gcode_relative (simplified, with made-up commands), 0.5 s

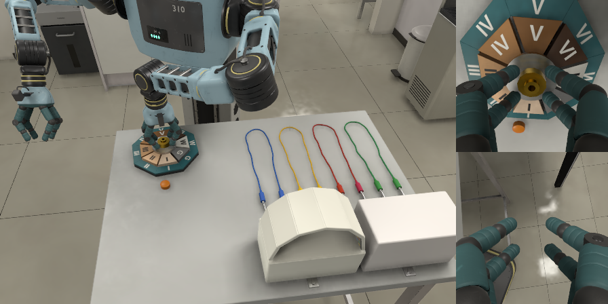R 442 -268 110, 52 21 -83, 36 -93 0, 32, tips 19 -25 131, 19 23 130, -19 24 130, -19 -24 130. L 279 22 52, 0 0 -100, -65 76 0, 28, tips 18 22 131, 19 -22 131, -19 -22 132, -19 21 131. Base. Camera 926 498 786, -65 -27 -71, -37 93 -1

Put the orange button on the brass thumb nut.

T1 G91 G1 X0.0 Y0.0 Z0.0 A0.0 B0.0 C0.0 S35.2
T2 G91 G1 X16.9 Y26.7 Z45.4 A-2.4 B2.5 C9.4 S26.9
